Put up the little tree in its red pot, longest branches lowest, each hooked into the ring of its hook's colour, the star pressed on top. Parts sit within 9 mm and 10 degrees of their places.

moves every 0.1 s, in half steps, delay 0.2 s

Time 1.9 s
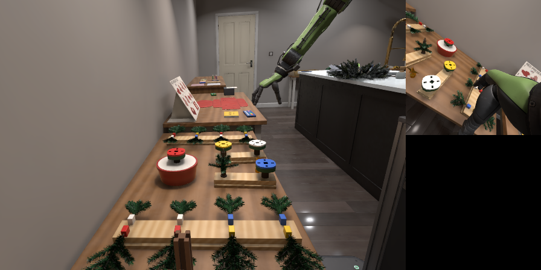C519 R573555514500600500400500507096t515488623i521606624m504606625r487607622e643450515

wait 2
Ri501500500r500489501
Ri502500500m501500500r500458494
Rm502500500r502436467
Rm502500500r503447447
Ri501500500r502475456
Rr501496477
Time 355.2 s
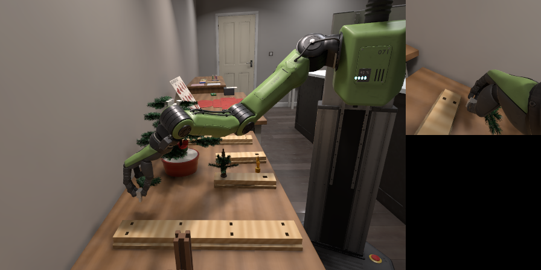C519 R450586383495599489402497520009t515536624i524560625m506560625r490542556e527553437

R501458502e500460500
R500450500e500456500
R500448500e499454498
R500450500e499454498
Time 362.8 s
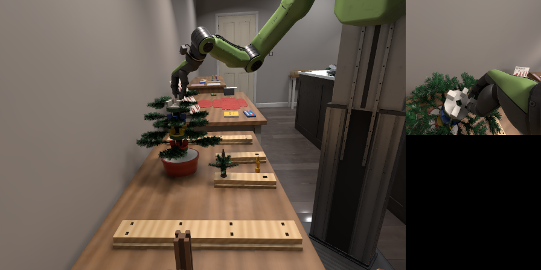C519 R474534469491600497434497575009t514536624i524560625m506560625r490543555e549504501

R502504499500498500500
hold
hold
R500504500
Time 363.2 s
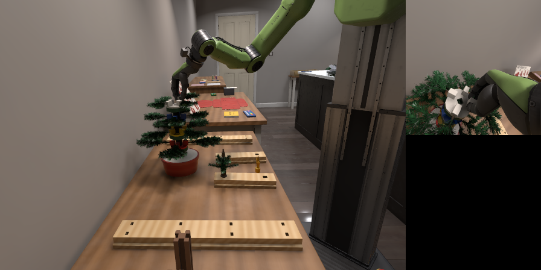C519 R474536469490599496434497575009t514536624i524560625m506560625r490543555e550505501

R500510500
R500512500499500498500
R500510500
hold
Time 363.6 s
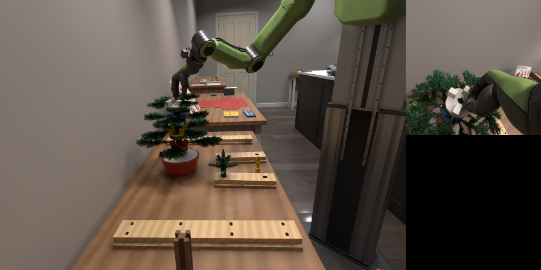C519 R474537469491599495433497575009t514536624i524560625m506560625r490543555e550505501

Rt502515495i499492497m500491496
Rt501505499i500497499m500497499
Rt500499500i500501500m500501500
Rt500498500i500503500m500502500
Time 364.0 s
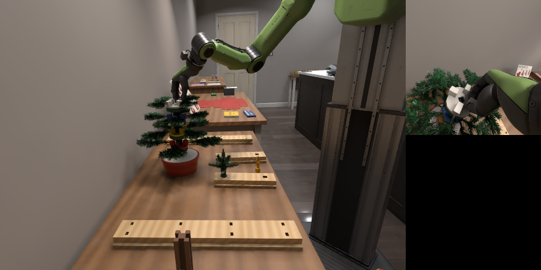C519 R474539469491599495434498575009t514536624i524560625m506560625r490543555e551505501

Rt500497500i500504500m500504500
Rt500496500i500504500m500504500
Rt500493500i500505501m500505500r500498504
Rt500495500i500502501m500503500r500497506
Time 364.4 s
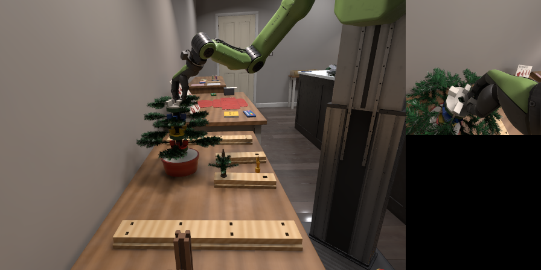C519 R474539469491599495434498575014t514533625i524562625m506562625r490543555e551505501

Ri500501500r500498507
Rr500499506
Rt501500500r500500505
R500488500501500502500
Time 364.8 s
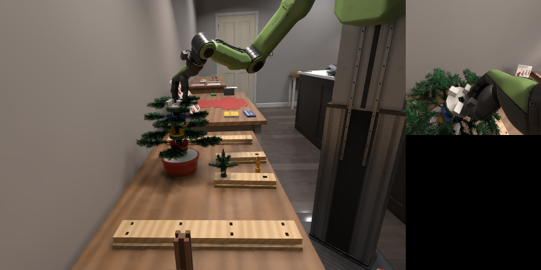C519 R474539469491599495434498575024t514528625i524566626m506567626r490541561e551505501

R500476500
R500470500
R502468499503502500500
R502460499503502500500
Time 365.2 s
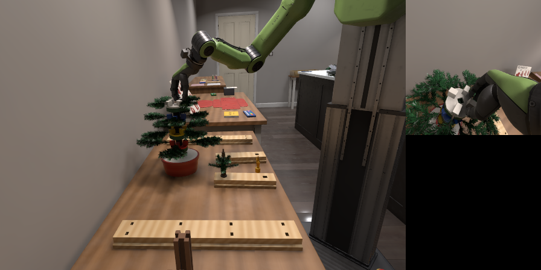C519 R474536469490599496434497575024t515527625i524566625m506567626r490541566e550505501

R500458500
R500470500501500502500
hold
hold
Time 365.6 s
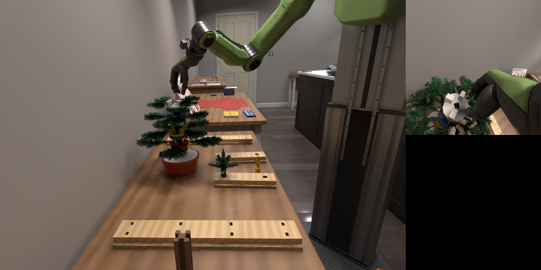C519 R474529469490599498434495575024t515527625i524566625m506567626r490541566e547503501

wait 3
Rt500496501i500506502m500496497
Rt499484502i497519503m499484486
Rt500470501i496530501m499477467
Rt500466498i492532497m499483461
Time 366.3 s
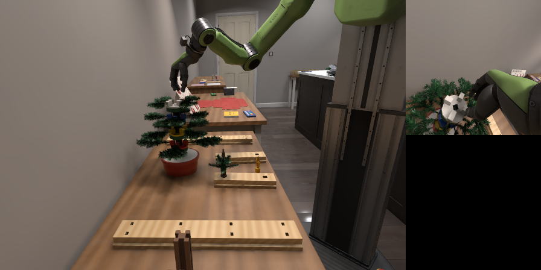C519 R474527469489599498434494575025t515527625i524567626m506566625r490541566e547502501

Rt501475496i494522496m501493465
Ri495511497
Rm501499491
Rm500500497
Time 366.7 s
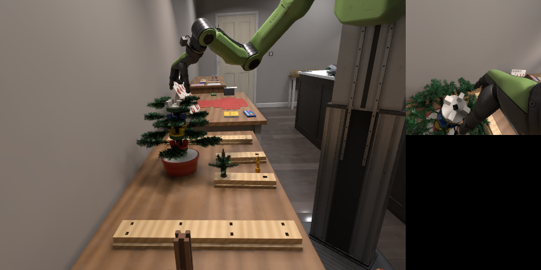C519 R474527469489599498434494575065t515493625i517603625m505544584r490541566e547502501

R501500502502498499500t500508501i500497501
R510502505506494498500t500516501i500488502
R519504513510488496500t500516501i500483502
R530504519516482494500t499513500
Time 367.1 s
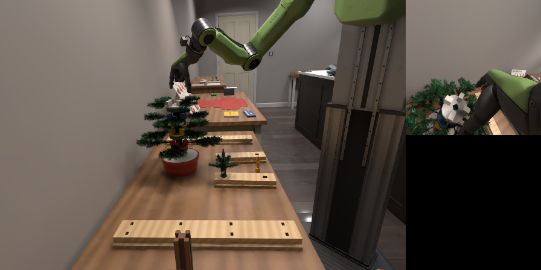C519 R474527469490599499434494575070t515490623i515605624m506544575r490541566e547502501

R535504522519476491500t499513500i500490500
R541504522522474491500t500515500i500490500
R542504524523474490500t500515500i500490500
R540504521520476490500t500511500i500490500
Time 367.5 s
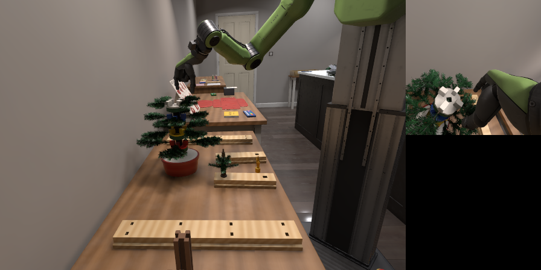C519 R480528473493599508425490565043t515508624i515588626m506544575r490541566e550502506

R532504515516480491500t500507500i500488500
R518502508509488495500t500501500i500494500
R507500502t500502500i500493500
Rt500504499i500494499m500500499
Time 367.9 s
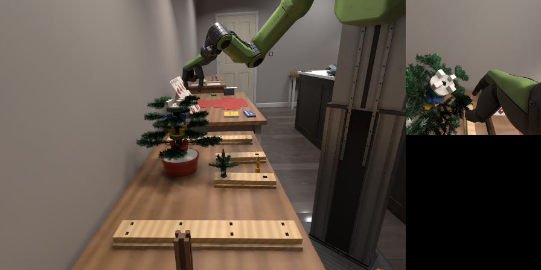C519 R488529478497598521414487549021t515523624i515575626m506544575r490541566e554500514

Rt500501500i500497500m500500499
R500500500500500500500m501500500 B500500501
Ri500501500m500500501 B500500506
B500500516
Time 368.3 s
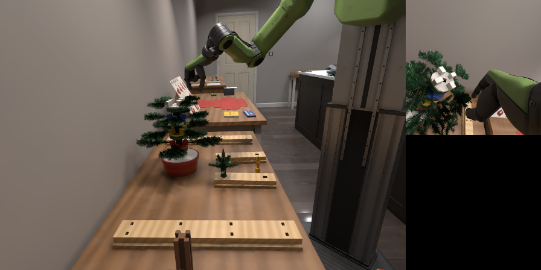C519 R489529478497597523413487548015t515526624i515568625m506544574r490541566e555500515

B500500529
R499500496 B500500541
B500500552
B500500561
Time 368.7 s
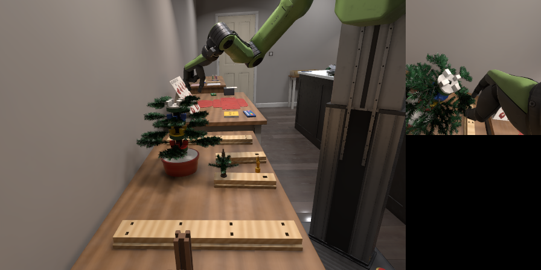C519 R488529472496597522411487544016t515525624i515569625m506544575r490541566e552500511

B500500567
R502498499 B500500573
B500500577
B500500581
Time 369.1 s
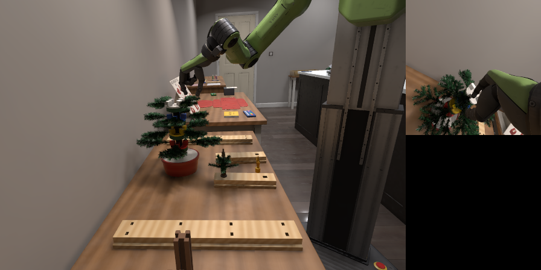C519 R486529446493597521405487528016t515525624i515569625m506544575r490541566e543500496

B500500581
B500500579
B500500576
B500500572
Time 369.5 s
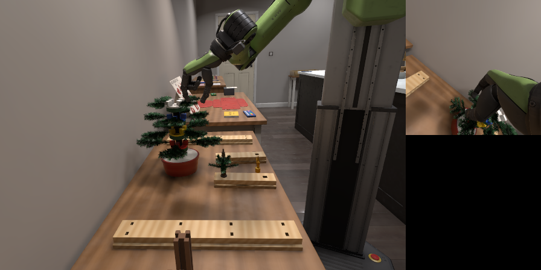C519 R491529411488597519401487505016t515525624i515569625m506544575r490541566e535500472

B500500564
B500500556
B500500546
B500500536
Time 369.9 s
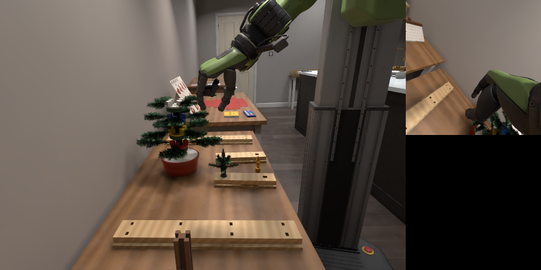C519 R503529381484597516402487485016t515525624i515569625m506544575r490541566e533500450

B500500524
R498500501 B500500512
hold
R500500503
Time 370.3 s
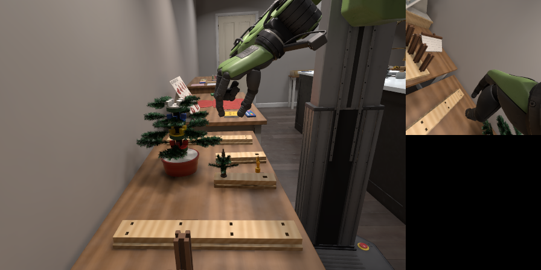C519 R512529366483597515404487474016t515525624i515569625m506544575r490541566e533500438

hold
hold
hold
R500520516503504497500
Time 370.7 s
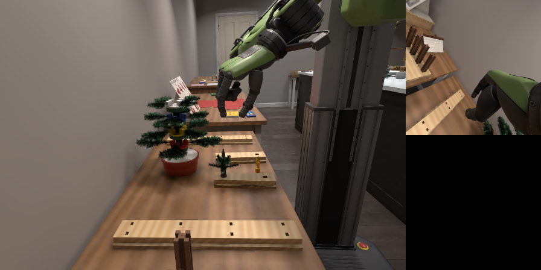C519 R512529366482597514405487473017t515525624i515569625m506544575r490541566e533500438

R501544534506508498500
R501564552507510496500
R503572564509514495500
R504578577510516496500
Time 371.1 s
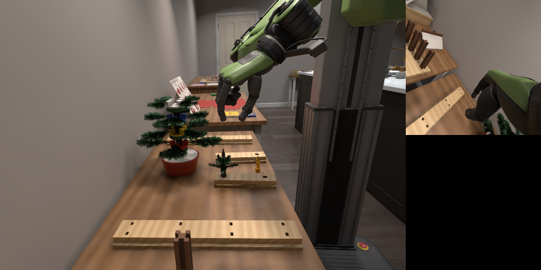C519 R512533369484597517404488476016t515525624i515569625m506544575r490541566e534500441

R505578584510516496500
R506576591513516497500
R507572595513516497500
R505566600513516499500
